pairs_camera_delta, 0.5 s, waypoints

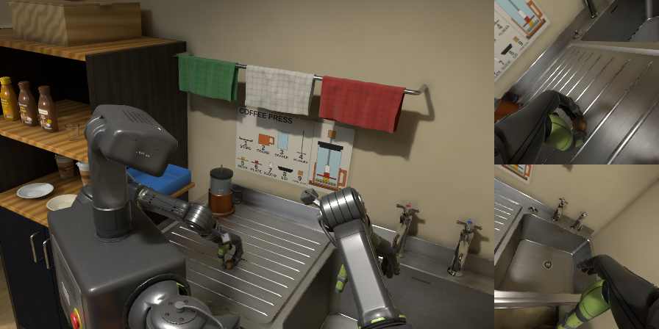R 230 229 865, -5 92 40, 82 -19 54, 96, tips 15 -12 123, 21 106 124, 4 106 125, -13 107 122, -28 104 102. L -56 308 1325, -4 92 40, -74 25 -63, 24, tips 15 -28 125, 24 -66 126, 6 -67 125, -10 -40 66, -22 -39 60. Base. Camera 832, 4 -92 -40

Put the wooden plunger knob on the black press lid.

R: position x=+0 y=+0 z=+0 | L: position x=+0 y=+0 z=+0 grip=-21 thumb thumb_x=+3 thumb_y=-27 thumb_z=-10 index index_x=-2 index_y=+14 index_z=-4 middle middle_x=-1 middle_y=+13 middle_z=-5 ring ring_x=+0 ring_y=+0 ring_z=-3 little little_x=+1 little_y=+0 little_z=-3 | base forward=+0 left=+0 turn_left=+0.0
